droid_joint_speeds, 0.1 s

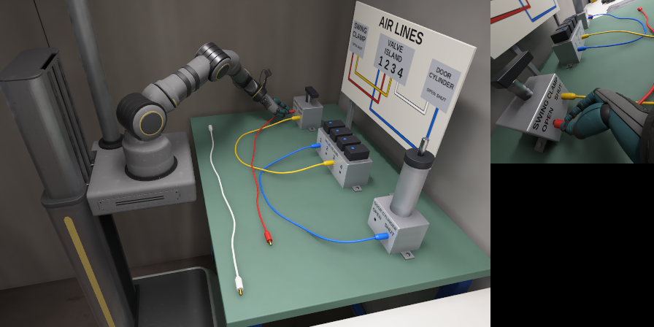R joints -29 65 31 68 90 -71 33, 575 310 46, 86 21 -47, 0 -91 -42, 0, tips 14 31 105, 14 45 105, 5 36 60. Torso joints 576. Base. Camera 154 -848 655, 17 80 -58, 98 -21 0

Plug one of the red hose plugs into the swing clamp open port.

[0.00, -0.01, 0.00, 0.01, 0.00, 0.00, 0.00, 0.94, 0.008, -0.038, 0.000, -0.008, 0.055, -0.003, 0.000, 0.000, 0.000, 0.000, 0.000, 0.000, 0.00]
